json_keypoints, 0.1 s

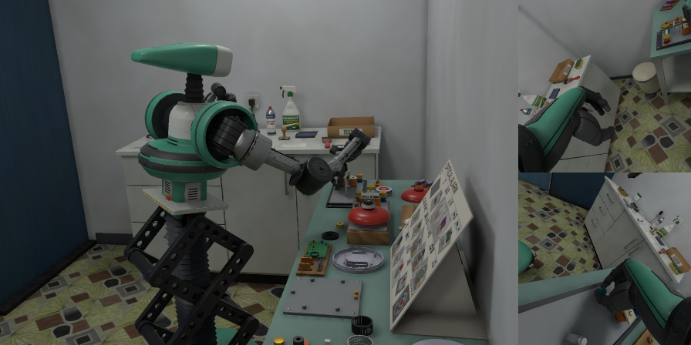R 571 -54 36, 0 5 -100, 0 100 5, 3, tips 16 35 124, 16 61 125, 7 45 63, -10 43 56, -22 42 51. L 430 365 192, 0 1 -100, -100 9 0, 30, tips 15 -24 125, 24 -69 126, 6 -69 125, -10 -41 66, -21 -39 59. Base. Camera -628 -1562 648, 48 83 -28, 86 -51 -7
{"right": {"points": [570.9, -59.6, 155.8, 570.7, -65.0, 35.4, 570.7, -42.4, 36.6], "thumb": [15.6, 35.4, 124.4], "index": [15.5, 60.8, 125.1], "middle": [6.7, 45.1, 63.1], "ring": [-10.0, 43.2, 55.8], "little": [-21.7, 41.5, 51.2]}, "left": {"points": [430.3, 364.2, 312.5, 405.5, 367.1, 192.4, 455.4, 362.5, 192.5], "thumb": [15.2, -24.1, 124.5], "index": [24.2, -69.3, 126.0], "middle": [6.5, -69.3, 125.5], "ring": [-10.1, -40.7, 65.6], "little": [-21.0, -39.3, 59.2]}, "base": [0.0, 0.0, 0.000]}

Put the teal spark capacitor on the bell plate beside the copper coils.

{"right": {"points": [571.3, -59.6, 155.2, 571.1, -65.9, 34.7, 571.0, -41.4, 35.9], "thumb": [15.6, 33.4, 124.4], "index": [15.5, 62.8, 125.1], "middle": [6.6, 44.6, 63.4], "ring": [-10.3, 42.7, 55.9], "little": [-21.1, 40.8, 51.5]}, "left": {"points": [430.5, 364.0, 312.4, 405.7, 366.9, 192.4, 455.7, 362.3, 192.4], "thumb": [15.0, -24.1, 124.5], "middle": [6.5, -69.2, 125.5], "ring": [-10.2, -40.7, 65.4], "little": [-21.4, -39.3, 58.5]}, "base": [0.0, 0.1, 0.000]}
